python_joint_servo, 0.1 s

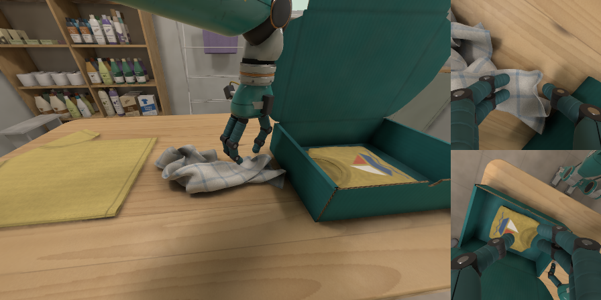R joints -18 126 33 123 -60 74 102, 323 -325 238, 1 0 -100, -49 87 -1, 29, tips 0 -24 145, 12 22 147, -12 22 147. L joints 93 11 -83 62 -92 80 8, 473 -85 39, 0 3 -100, 48 -88 -3, 43, tips 0 31 146, 12 -29 147, -12 -29 147. Torso joints 483. Base. Head -6 34. Camera 196 -9 237, 82 -8 -57, -10 -100 0
right.servo_j([-0.320, 2.205, 0.576, 2.139, -1.051, 1.287, 1.779])
right.gripper.move(0.029)
right.move_thumb(0.000, -0.024, 0.145)
right.move_index(0.012, 0.022, 0.147)
right.move_middle(-0.012, 0.022, 0.147)
left.servo_j([1.622, 0.195, -1.441, 1.080, -1.613, 1.402, 0.136])
left.gripper.move(0.043)
left.move_thumb(0.000, 0.031, 0.146)
left.move_index(0.012, -0.029, 0.147)
left.move_middle(-0.012, -0.029, 0.147)
torso.move(0.483)
base.move(0.000, 0.000, 0.000)
head.move(-0.099, 0.601)

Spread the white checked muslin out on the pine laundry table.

right.move_index(0.012, 0.023, 0.147)
right.move_middle(-0.012, 0.023, 0.147)
left.servo_j([1.626, 0.181, -1.443, 1.053, -1.608, 1.411, 0.087])
left.gripper.move(0.044)
left.move_thumb(0.000, 0.031, 0.145)
left.move_index(0.012, -0.030, 0.146)
left.move_middle(-0.012, -0.030, 0.146)
